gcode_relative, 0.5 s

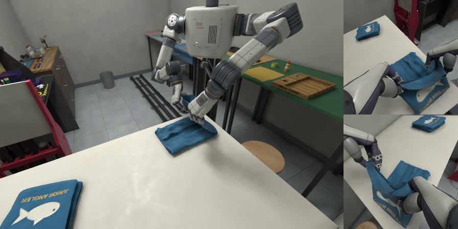R 522 39 902, -8 71 -70, 88 -28 -38, 2, tips 15 39 124, 21 55 125, 4 56 125, -12 50 122, -28 52 110. L 618 109 947, -43 -2 -90, -65 70 29, 0, tips 9 -39 125, 17 -51 126, 4 -54 127, -13 -47 122, -28 -49 109. Base. Camera 1175 253 1362, -73 -36 -58, -41 91 -5

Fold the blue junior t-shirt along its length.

T1 G91 G1 X7.2 Y-5.6 Z-4.0 A2.1 B2.7 C0.2 S0.0
T2 G91 G1 X11.0 Y-7.9 Z-8.1 A0.9 B0.9 C0.1 S0.0
